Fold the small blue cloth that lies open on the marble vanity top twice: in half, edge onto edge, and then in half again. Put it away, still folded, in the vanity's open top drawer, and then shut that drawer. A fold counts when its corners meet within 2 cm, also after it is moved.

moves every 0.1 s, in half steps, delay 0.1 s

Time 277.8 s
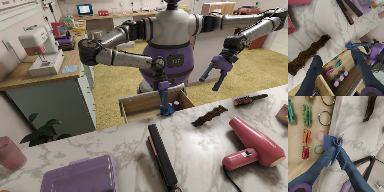C538 R523624383517582445524443421005e436560409 L570595388446570452419441505070e665543458

R511460473
R507472481
R505484490
hold
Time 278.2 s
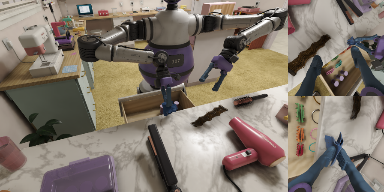C538 R525616378517582446523443421005e437556408 L570595388446570452419441505070e665543458

R500500500499500498500
hold
hold
hold
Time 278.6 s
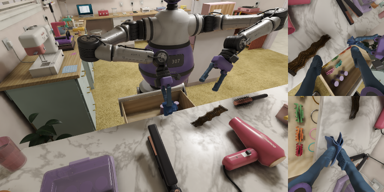C538 R525615378517582445523443422005e437556408 L570595388446570452419441505070e665543458

hold
hold
R504500481
R512502458497500500500e515494493
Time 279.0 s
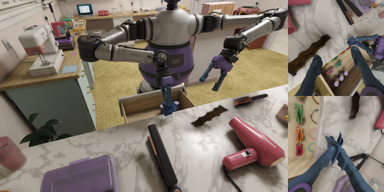C538 R525615377517582445523443422005e437556408 L570595388446570452419441505070e665543458

R518502438496500498500
R523502425496500498500
R523504425493500498500
R518508438489500496500
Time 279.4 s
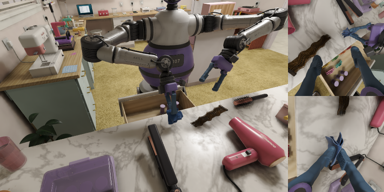C538 R530616363517580443523441423005e441555406 L570595388446570452419441505070e665543458

R506516474483500496500
R496526508479500494500
R492528525479500494500
R492528531482500494500
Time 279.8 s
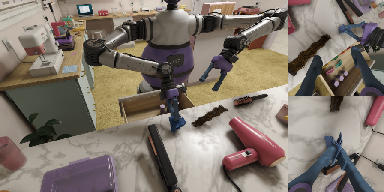C538 R531620359520572434521431431005e443560406 L570595388446570452419441505070e665543458

R490528535485500494500e486524509
R488528539488500495500
R490524537492500496500
R490520535493500498500
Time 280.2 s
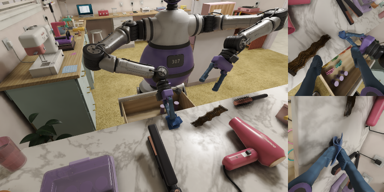C538 R528626367523564426518423439005e440566408 L570595388446570452419441505070e665543458

R492514531
R491510526
R494506515
hold
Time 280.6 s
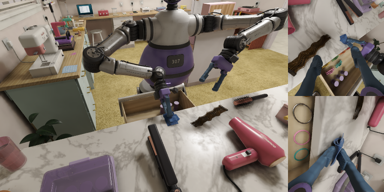C538 R527629373523562425517421441005e438569409 L570595388446570452419441505070e665543458

hold
hold
R500494497500500500510
R502490496500500500520
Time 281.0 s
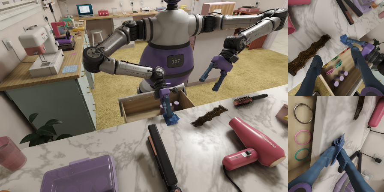C538 R527629373523562425517421441005e438570409 L570595388446570452419441505070e665543458

R502490493
R502492493500500500523
R502494493
R502496496
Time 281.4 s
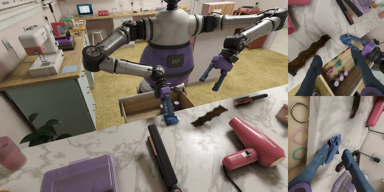C538 R527627372523562425517421441031e438568409 L570595388446570452419441505070e665543458

hold
hold
hold
R499498498511500504509
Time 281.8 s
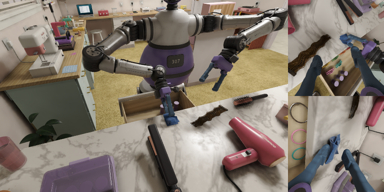C538 R527626372523562425517421441031e438568409 L570595388446570452419441505070e665543458

R499498498522500508519
R500496500525500508500e506466492
R500498506525500508520
R498500510524500506500
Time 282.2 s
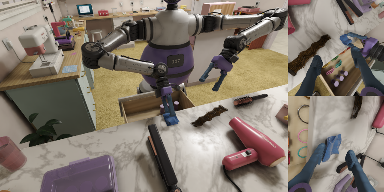C538 R527625371520573435521432430053e439564408 L570595388446570452419441505070e665543458

R496500514521500506507
R496488508518500506500
R498480504517502504503
R500474503517506501500
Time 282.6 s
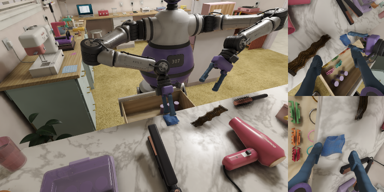C538 R527624373516583447524445420067e440559407 L570595388446570452419441505070e665543458

R501474502520512499500
R502476496523524496500
R502482493525532495500
R504490492520540493500
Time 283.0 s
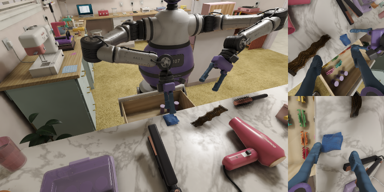C538 R527619373512591459511458410068e441556406 L570595388446570452419441505070e665543458

R502498493516544494503
R500502494513546494500e525500489
R502502493513548494500
R502502493513548494500
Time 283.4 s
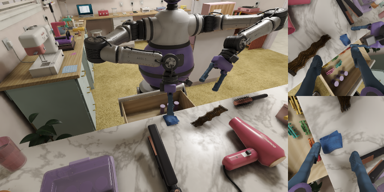C538 R527618372503595470473471408071e447556404 L570595388446570452419441505070e665543458

R503504495515546493500
R504504492515546493500
R504504492513546494500
R504504492513546494500
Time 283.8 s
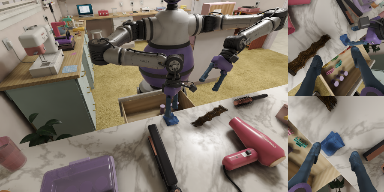C538 R528619370499598479445482419071e451558403 L570595388446570452419441505070e665543458

R504504492513546494500e515502496
R505504490513546494500e519502495
R505504490513546494500e513508497
R505504493513544494500e513508497
